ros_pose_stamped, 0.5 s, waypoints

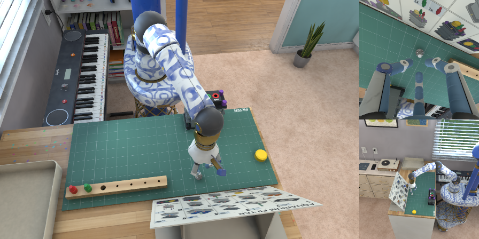R 599 135 106, -1 0 -100, -11 -99 0, 30, tips 0 -23 146, 20 12 146, -20 11 147. Base. Camera 959 6 873, -59 9 -81, 12 99 2
pose: {position: {x: 0.5992, y: 0.1355, z: 0.1059}, orientation: {x: -0.998, y: 0.055, z: 0.003, w: 0.001}}
gripper: {position: 0.0299}
thumb: {thumb_x: 0.0000, thumb_y: -0.0230, thumb_z: 0.1464}
index: {index_x: 0.0197, index_y: 0.0115, index_z: 0.1465}
middle: {middle_x: -0.0200, middle_y: 0.0115, middle_z: 0.1466}
base: {forward: 0.0000, left: 0.0000, turn_left: 0.000}

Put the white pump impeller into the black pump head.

pose: {position: {x: 0.6016, y: 0.1350, z: 0.0471}, orientation: {x: -0.999, y: 0.053, z: 0.001, w: -0.002}}
gripper: {position: 0.0292}
thumb: {thumb_x: 0.0000, thumb_y: -0.0222, thumb_z: 0.1464}
index: {index_x: 0.0194, index_y: 0.0114, index_z: 0.1468}
middle: {middle_x: -0.0203, middle_y: 0.0113, middle_z: 0.1461}
base: {forward: -0.0001, left: 0.0002, turn_left: 0.000}
